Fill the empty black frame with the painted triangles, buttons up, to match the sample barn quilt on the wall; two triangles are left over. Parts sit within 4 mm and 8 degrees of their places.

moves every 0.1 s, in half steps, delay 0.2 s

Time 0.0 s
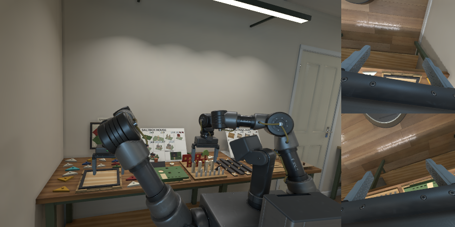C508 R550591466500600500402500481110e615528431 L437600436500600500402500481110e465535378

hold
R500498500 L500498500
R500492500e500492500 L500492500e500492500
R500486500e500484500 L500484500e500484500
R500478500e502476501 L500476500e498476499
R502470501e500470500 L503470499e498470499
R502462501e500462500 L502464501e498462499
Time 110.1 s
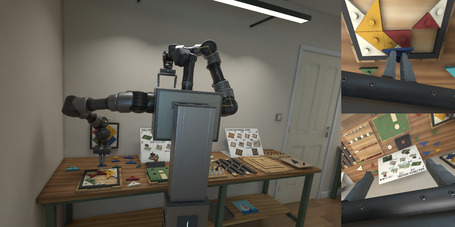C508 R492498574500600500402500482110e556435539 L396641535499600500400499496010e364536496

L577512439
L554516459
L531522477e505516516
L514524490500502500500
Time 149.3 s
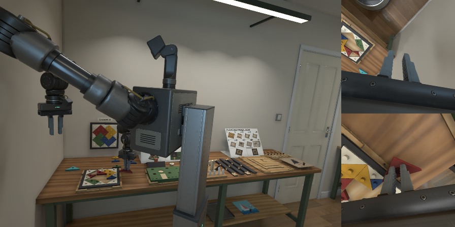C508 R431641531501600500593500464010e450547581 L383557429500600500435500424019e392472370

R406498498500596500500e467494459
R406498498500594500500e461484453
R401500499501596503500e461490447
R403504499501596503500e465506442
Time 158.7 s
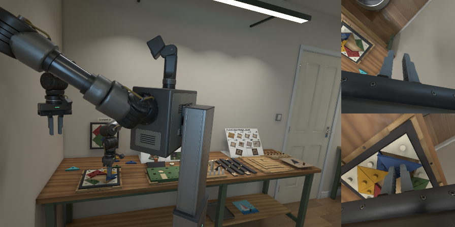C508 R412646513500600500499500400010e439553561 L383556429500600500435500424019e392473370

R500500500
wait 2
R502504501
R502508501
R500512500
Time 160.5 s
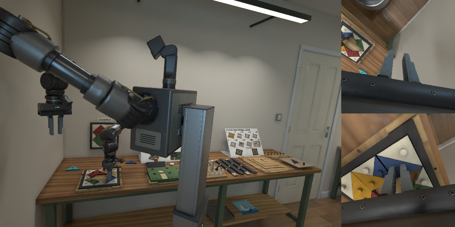C508 R413652513500600500500500400020e439556560 L383556429500600500435500424019e393473370

hold
R502488501
R502472501
R508452507500502500500
R519438519e501452536
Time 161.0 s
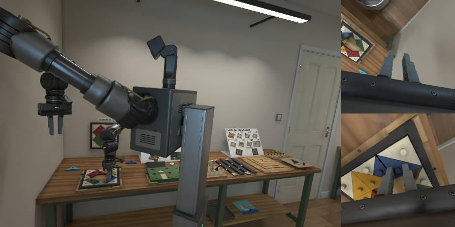C508 R413648513500600500500500400019e439555561 L383556429500600500435500424019e393473370

R541424541499504502500e507428559
R563416563499506502500e528428585
R586434584500508500500e556456603
R600462599500510500500e581482611
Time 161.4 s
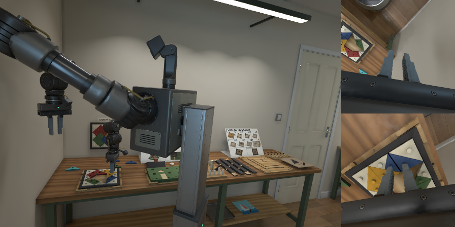C508 R420636520499600500498500400019e441543571 L382557429500600500435500424019e392473370

R606488605499510502500e597496608
R608496606499510502500e609496604
R609496604499512502500e621490600
R609494604502512501500
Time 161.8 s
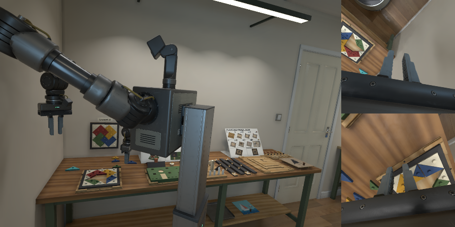C508 R439631539497600500491500400019e459541593 L383557429500600500435500424019e392473370

R609496602502510501500
R611496598499510502500
R616498594499510502500
R621498587501510503500
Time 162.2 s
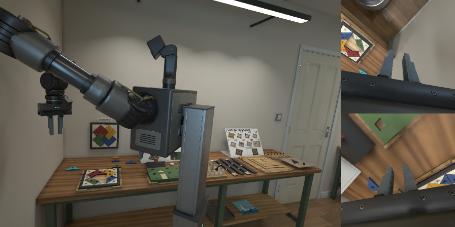C508 R460630559496600501484500401019e487538610 L383557429500600500435500424019e392473370

R623498579501510503500
R629498575501510503500
R628498572501510503500
R627498574501510503500
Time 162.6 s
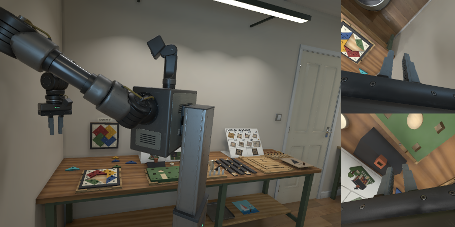C508 R485629576494600501477500403019e526534616 L383556429500600500435500424019e392473370

R625498580499512502500
R621500587501510503500e659442440
R616502594501510503500e634450435
R611502598501510503500e608462437
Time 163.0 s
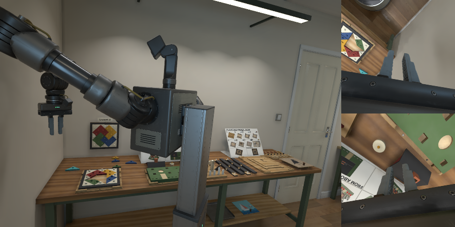C508 R509629591493600502470500405019e561523607 L383556429500600500435500424019e393473370

R611500598501510503500e585466442
R614502593501510503500e568474447
R619504584501510503500
R626504576501510503500
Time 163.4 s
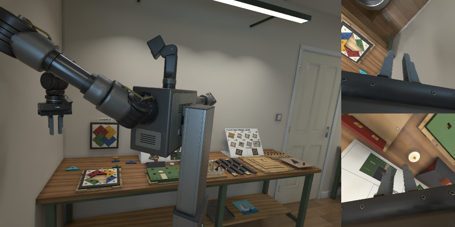C508 R531629610491600503464500407019e579516596 L383556429500600500435500424019e392473370

R630502573502510501500
R627502574502510501500
R616504587502512501500e506506496
R600506605501512503500e486522516
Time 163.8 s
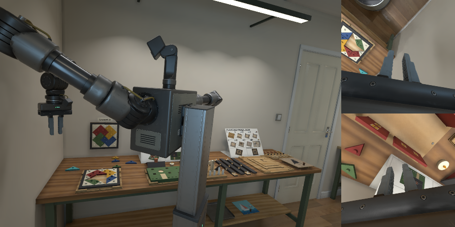C508 R556630625490599504458499409019e585513590 L383556429500600500435500424019e393473370

R560506623503510503500e459534541
R521508638504510501500e428542564
R486520630502510501500
R468538609502510501500
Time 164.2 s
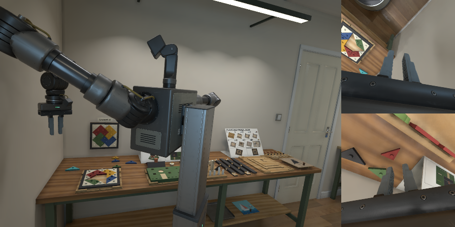C508 R570631647488599506451499413019e578518596 L383556429500600500435500424019e392472370

R463546585
R473542554504504499500
R485542525
R491544508
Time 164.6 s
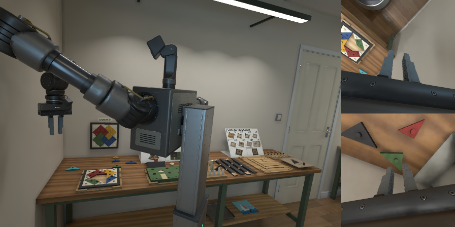C508 R564638665488599507448500415019e558528608 L383556429500600500435500424019e392472370

R490546505
R491550503499502502500
R496556499
R499550496
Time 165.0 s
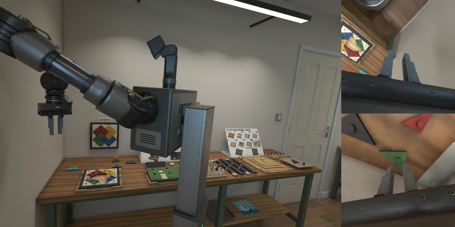C508 R562647667488599508447500415019e550541610 L383556429500600500435500424019e392472370

R503540497500500500500
R503522499
hold
hold
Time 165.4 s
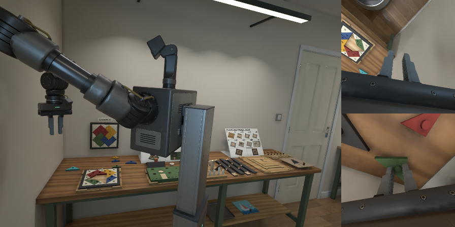C508 R563655667488599507447500415019e551554605 L383556429500600500435500424019e392472370

hold
hold
R500502500500500500481
hold
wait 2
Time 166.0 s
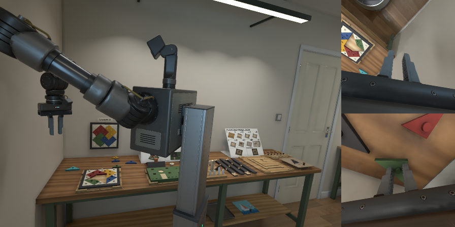C508 R563655667488599507447500415019e551554605 L383556429500600500435500424019e392472370

hold
R498490499
R497474501e497444522
R501450504e502408526
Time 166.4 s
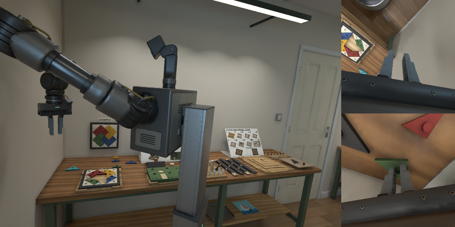C508 R563655667488599507447500415010e551553606 L383556429500600500435500424019e392472370

R502432501
R508416488500498500500
R516408472500492500500
R525396443498482499500e590376465 Le501500498
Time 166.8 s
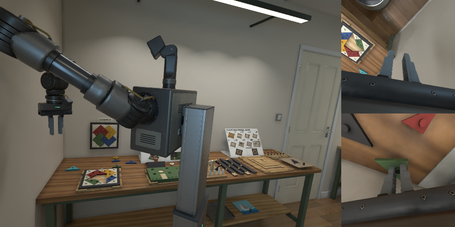C508 R563645667488599508447500415010e553533610 L383556429500600500435500424019e392472370

R536384417498470499500e594368447
R532398393498460499500
R511436373497456501500
R474472365497452501500
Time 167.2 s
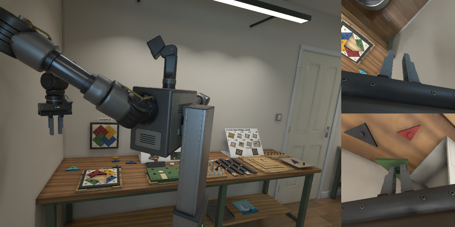C508 R569625655488599506459501409010e571508600 L383556430500600500434500424019e392473370

R440488372500450500500
R414494387500452500500
R399496399497454501500
R388496412497454501500
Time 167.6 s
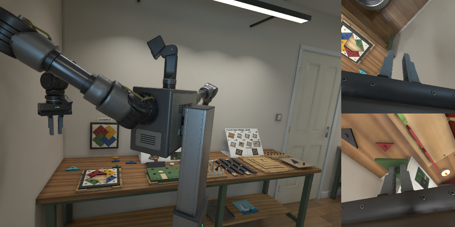C508 R560619627487599502494501400010e576495594 L383556429500600500435500424019e393472370

R377496425499452502500
R367496437500452500500
R363496448500452500500
R362498454500456500500
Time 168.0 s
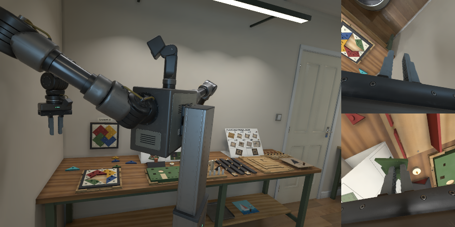C508 R540618613486599497522500403010e571494596 L383556429500600500435500424019e393473370

R363498454500462500500
R363498454498472499500
R362498454498482499500
R361500455500490500500
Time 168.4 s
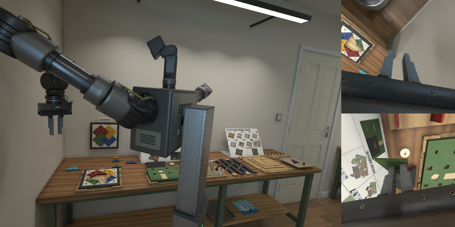C508 R513617603488599494549500413010e563506605 L383556429500600500435500424019e393473370

R361500455
R359500455e392628533
R363500454e372610524
R363500448500500500500e353582516
